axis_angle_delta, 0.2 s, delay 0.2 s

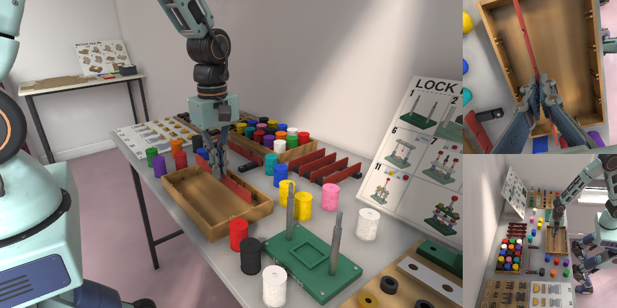R 402 106 853, 0 0 -100, -99 -11 0, 2. Base. Camera 168 -449 1184, 39 81 -43, 89 -46 -5

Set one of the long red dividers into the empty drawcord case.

position: 0.3 0.0 -0.4; gripper: 0.0
base: 0.0 0.0 0.0
